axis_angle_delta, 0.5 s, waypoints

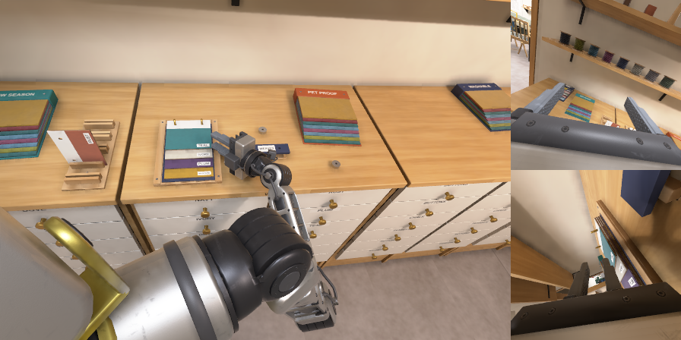R 437 -336 74, 94 30 -17, -20 6 -98, 25. L 342 273 451, 97 -22 -7, -21 -97 14, 110. Base. Camera -37 -111 622, 49 -39 -78, -51 -86 11

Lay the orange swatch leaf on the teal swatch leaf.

right position: 3.6 4.0 4.8; rotation: -0.69 -0.37 0.62 34.7; gripper: 3.1
left position: 0.0 0.0 0.0
base: 0.0 0.0 0.0
